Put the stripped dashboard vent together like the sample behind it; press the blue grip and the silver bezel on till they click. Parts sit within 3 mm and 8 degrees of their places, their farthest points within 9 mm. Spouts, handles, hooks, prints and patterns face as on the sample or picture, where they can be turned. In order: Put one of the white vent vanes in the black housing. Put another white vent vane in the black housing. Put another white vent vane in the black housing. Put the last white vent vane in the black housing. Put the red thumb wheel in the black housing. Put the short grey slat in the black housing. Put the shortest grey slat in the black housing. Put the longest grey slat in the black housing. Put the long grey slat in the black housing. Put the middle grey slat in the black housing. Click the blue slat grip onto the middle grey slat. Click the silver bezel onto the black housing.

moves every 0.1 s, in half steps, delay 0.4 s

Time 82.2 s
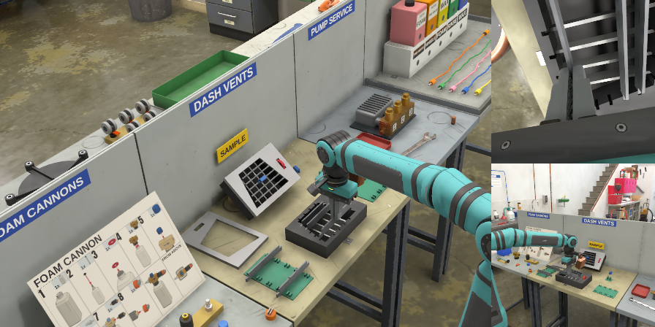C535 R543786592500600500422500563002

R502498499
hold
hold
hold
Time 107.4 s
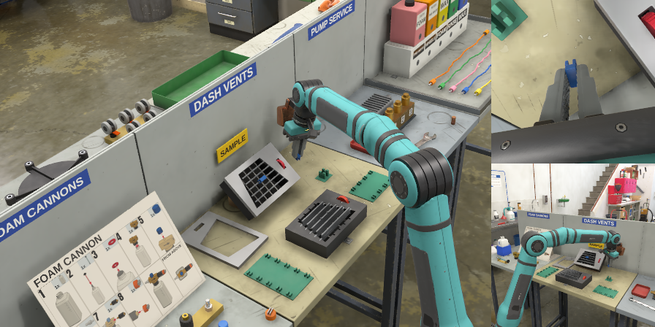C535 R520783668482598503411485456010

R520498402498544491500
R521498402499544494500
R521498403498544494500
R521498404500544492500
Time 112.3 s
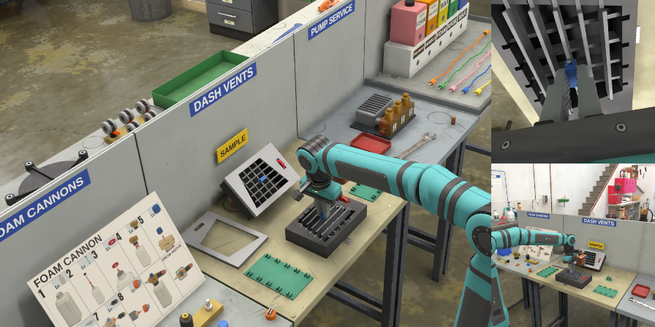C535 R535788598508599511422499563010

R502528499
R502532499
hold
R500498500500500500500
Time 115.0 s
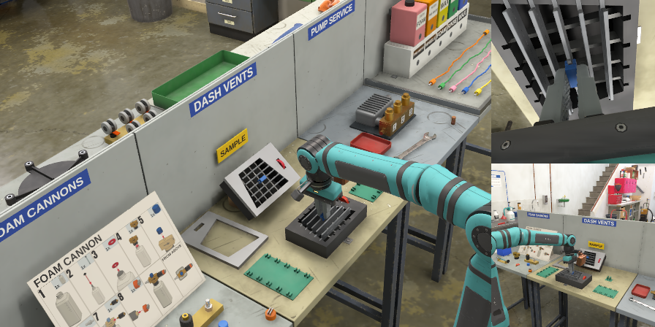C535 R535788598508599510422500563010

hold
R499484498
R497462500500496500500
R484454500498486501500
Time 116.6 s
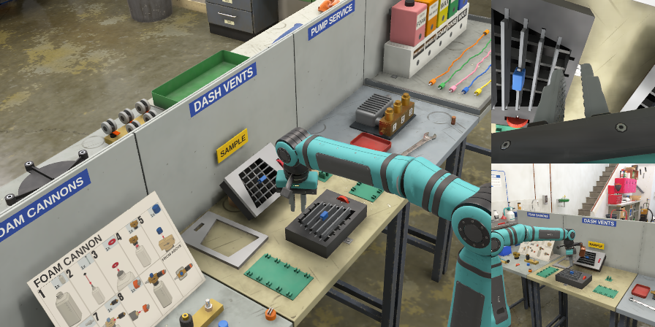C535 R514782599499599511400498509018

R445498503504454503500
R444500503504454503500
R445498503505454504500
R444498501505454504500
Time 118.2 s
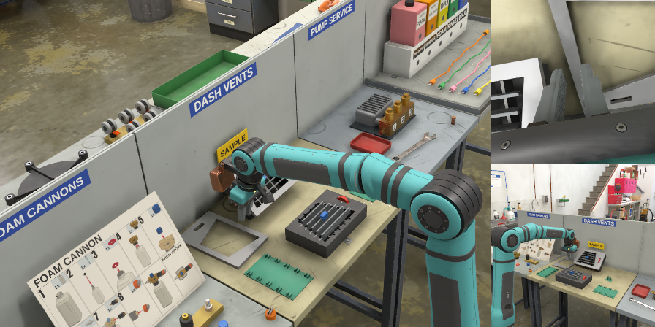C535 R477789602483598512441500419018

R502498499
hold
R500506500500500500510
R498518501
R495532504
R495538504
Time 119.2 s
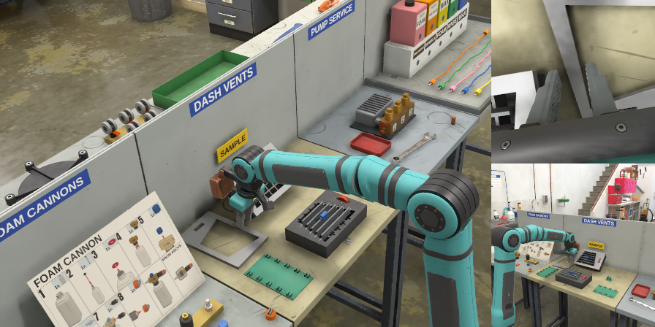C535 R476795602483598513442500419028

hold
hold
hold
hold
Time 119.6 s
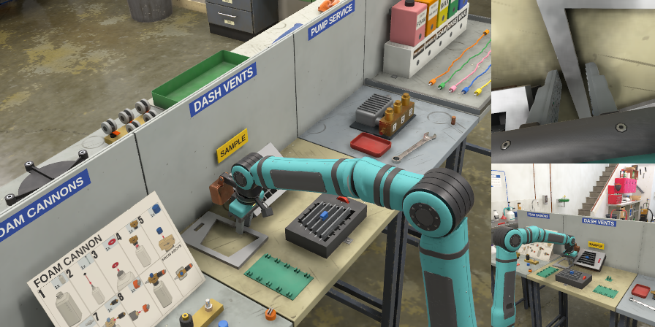C535 R475801603483598512442500419028

hold
R503496500
hold
hold
hold
R503498500500500500472
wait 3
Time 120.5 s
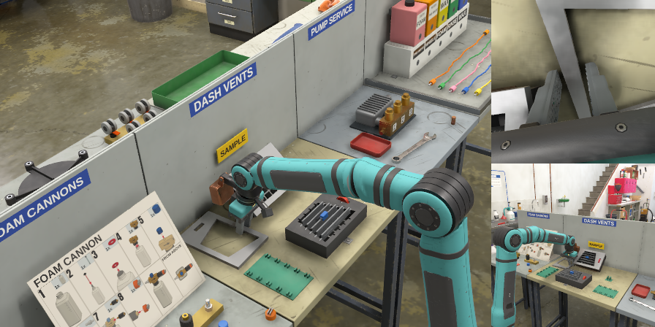C535 R475801603483598512442500419028

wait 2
R502494499
R502472499
R502446499
R502410499
R502388499
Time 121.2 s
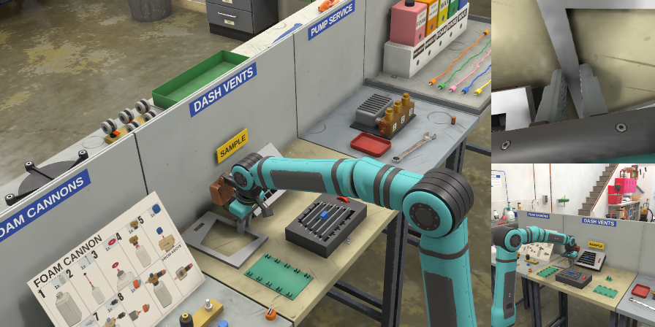C535 R475801603483598512442500419016

R502372499
R502370499
R503368500
R506372498500504500500
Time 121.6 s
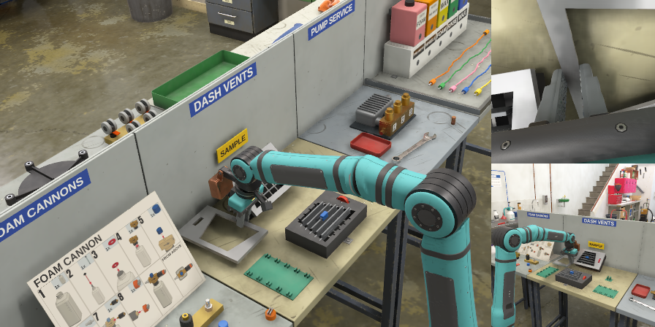C535 R475793603483598513442500419016

R521386495498514501500
R537410490497524500500
R555450486496534498500
R562486484495540497500
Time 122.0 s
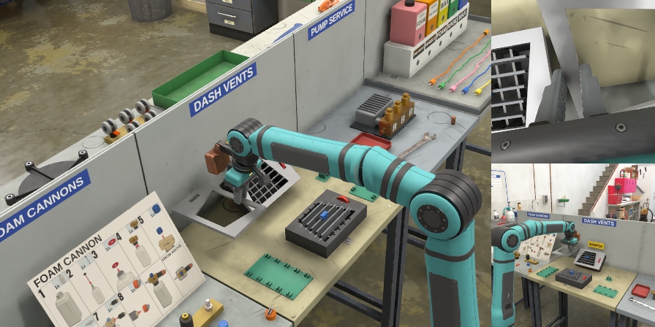C535 R475770603483598512442500419016

R567512481494542497500
R569516482496544499500
R569518481497544497500
R569518482497544498500
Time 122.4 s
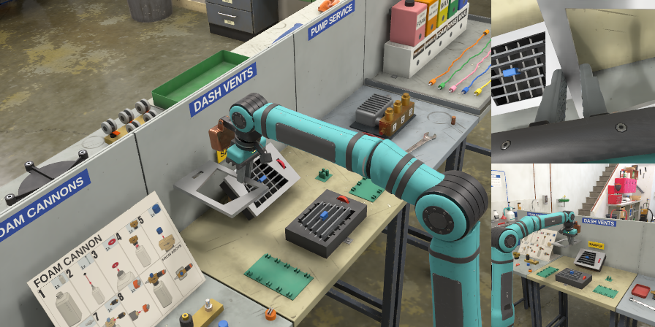C535 R481754602485598513432499427016

R570518481497544498500
R570516482499544497500
R569516481499544497500
R568518481501544498500
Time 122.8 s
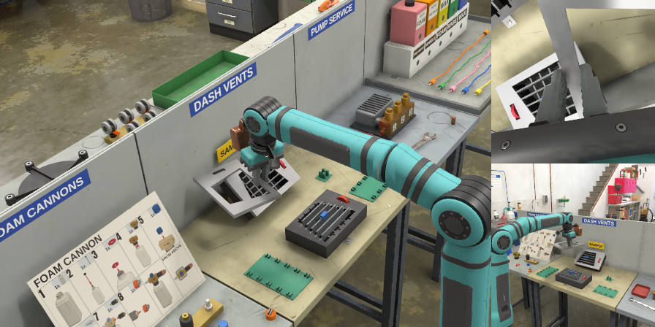C535 R493756599490599514414499449016

R569518483501544498500
R568516482500544498500
R569518482500544498500
R569518481502544498500
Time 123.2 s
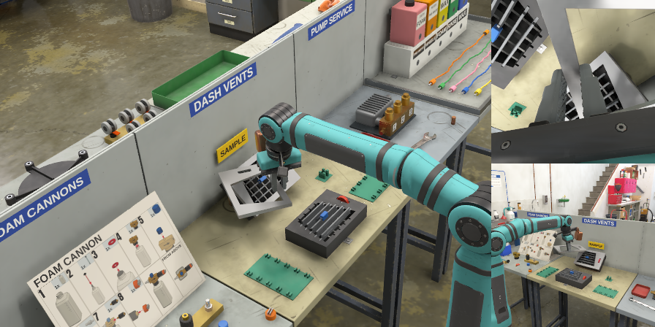C535 R505760595496599514403499475016

R569518480504544498500
R568516479504544498500
R568516480504544499500
R568516481504544499500
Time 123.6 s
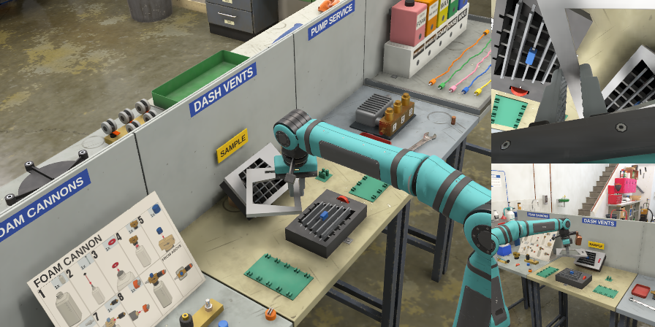C535 R517764592501599515400500503016

R568518482504544499500
R566524482506542498500
R561546484505538497500
R551568485506532499500
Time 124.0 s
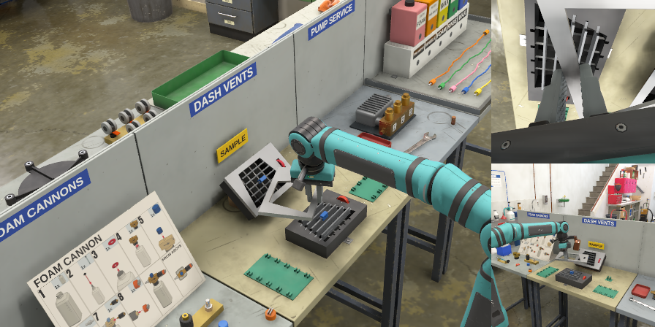C535 R530767589506599516405501530016

R534574490504522499500
R516562495
R506536498
R500514497500500500500
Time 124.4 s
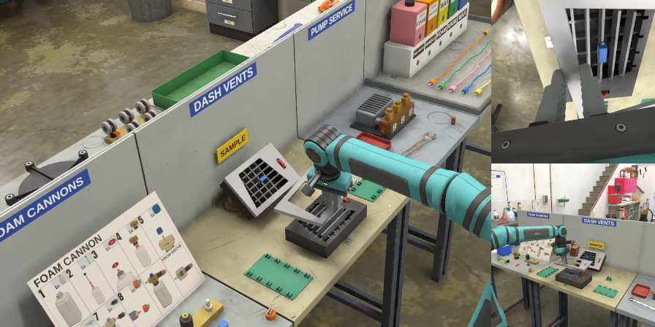C535 R542773586511598516416500555016

hold
hold
hold
R502498499
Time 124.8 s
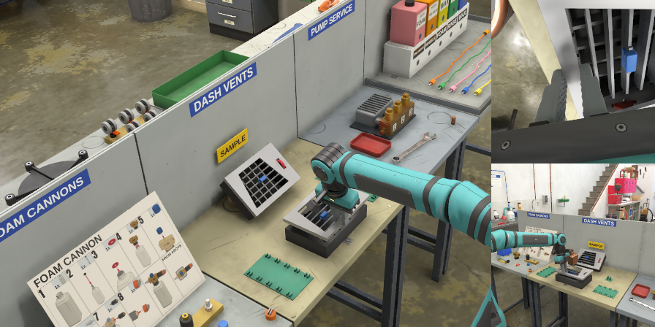C535 R546785585513598517422500563016

hold
R500500497
R500504497
R500508497
R502512499
R502512499
R502512499
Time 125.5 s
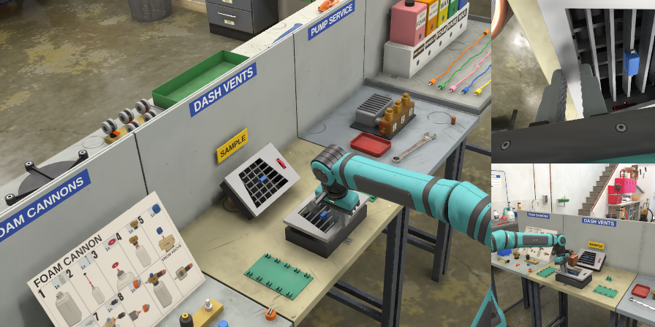C535 R546785585513598517422500563016

R502510499
R502512499
R502512499
R500512497
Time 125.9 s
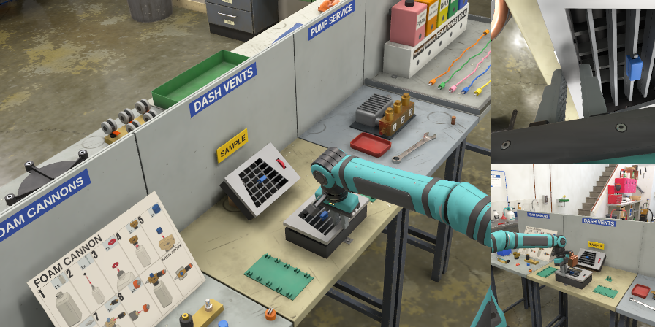C535 R546787585513598517422500563016

R499508498
R502498499
hold
hold
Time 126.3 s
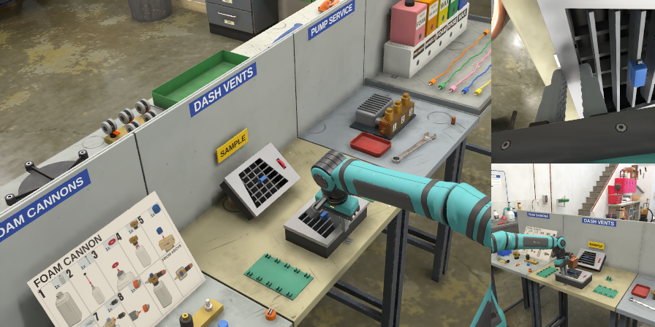C535 R546790585513598517422500563016

hold
hold
hold
R502496499500500500510
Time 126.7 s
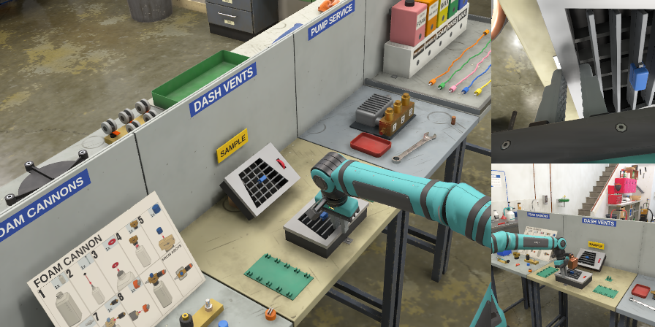C535 R546791585513598517422500563016

R502496499500500500507
hold
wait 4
R500490497
R502476499
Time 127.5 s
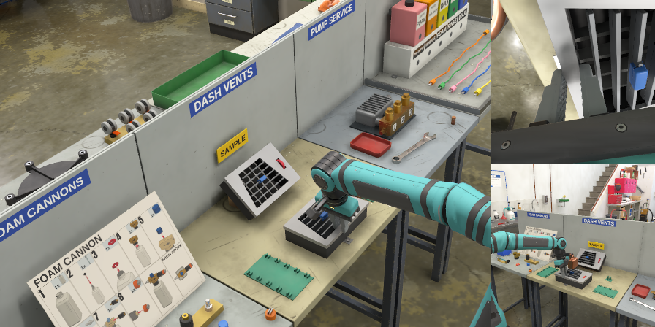C535 R546790585513598516422500562023

R500468503
R496468508497500503500
R495478509
hold
hold
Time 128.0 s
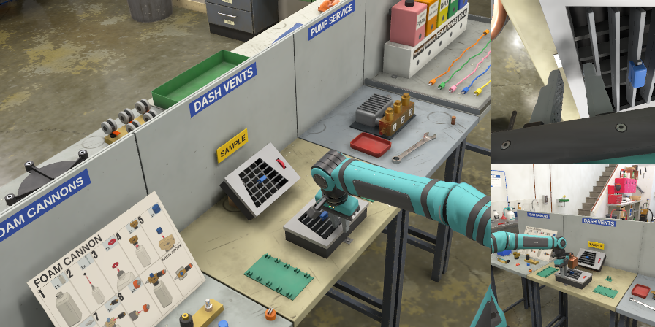C535 R546789585513598517422500562023

hold
hold
hold
hold
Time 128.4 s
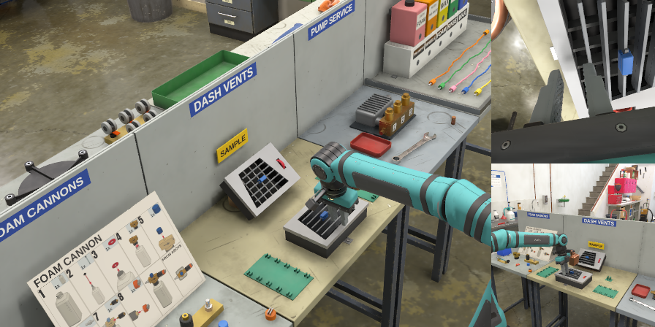C535 R545785586512598515422500562023

R500498497
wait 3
R491500517494500505540
R480500536488500510540
R470500555483500514540
R468500559484500515540
R473508552486500514540
R478518543487500513524
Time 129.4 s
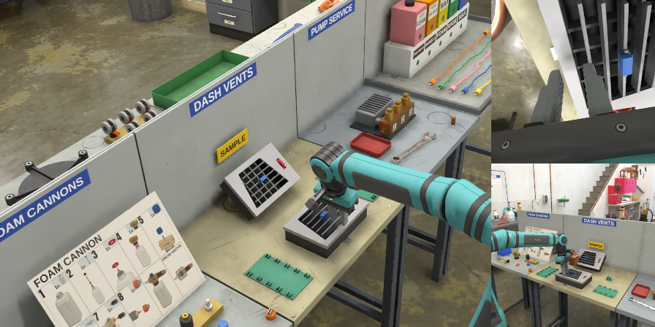C535 R545785587511598514422500562025

R487524526
R495528509
R499526498
R500524497
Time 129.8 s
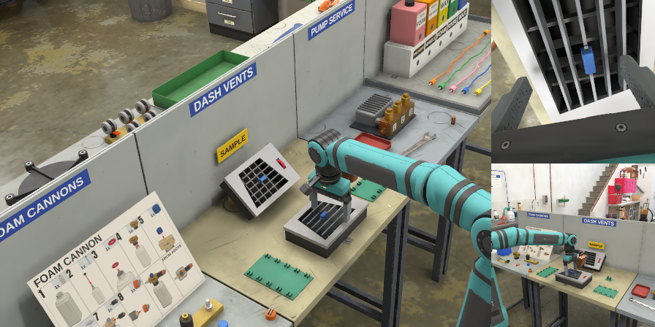C535 R539786597503600504422500562105

R500528497
R500534497
hold
R500532497
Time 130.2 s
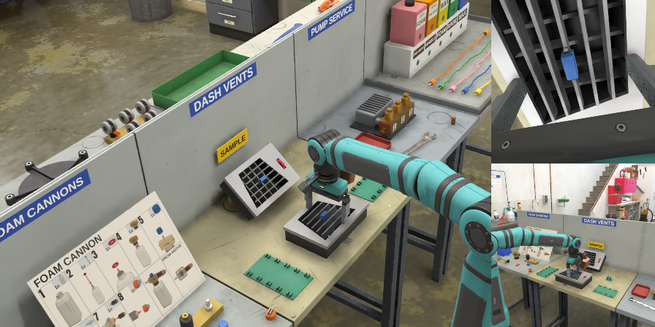C535 R537790600500600500422500562110

R502518499
R502498499
R502466499
R500432497
R502394496
R502382496
R502398499
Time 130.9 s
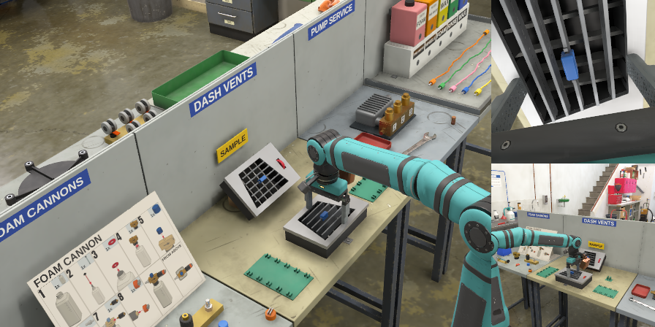C535 R537790600500600500422500562110

R502424499
R502456499
hold
hold
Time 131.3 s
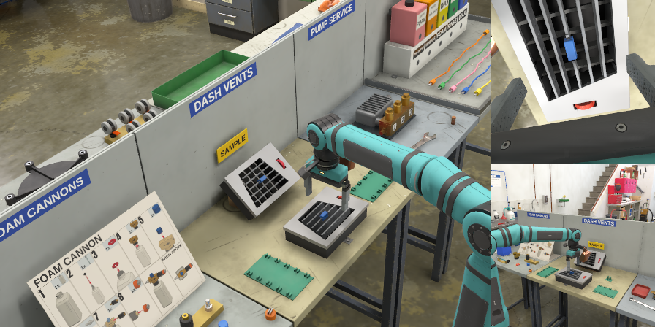C535 R537775600499600501422499562110

hold
hold
hold
hold
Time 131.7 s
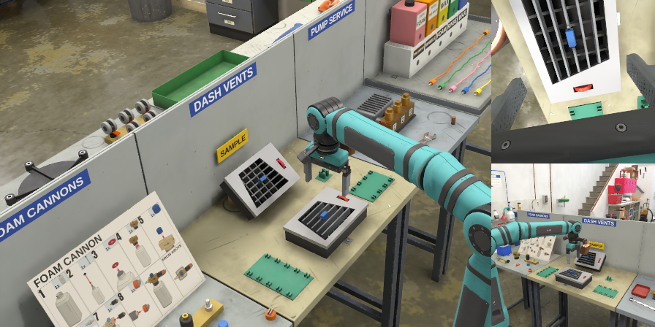C535 R537765600499600501422499562110

hold
hold
hold
hold
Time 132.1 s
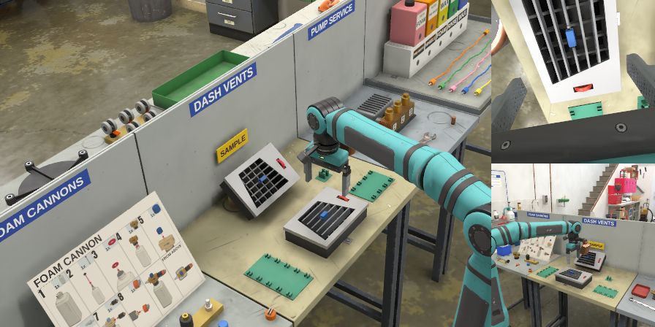C535 R537765600499600501422499562110

hold
hold
hold
hold
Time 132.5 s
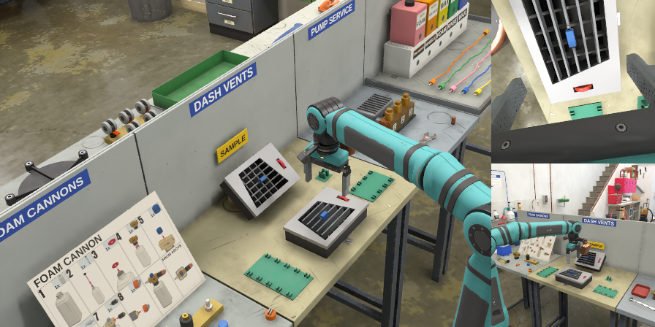C535 R537765600499600501422499562110

done
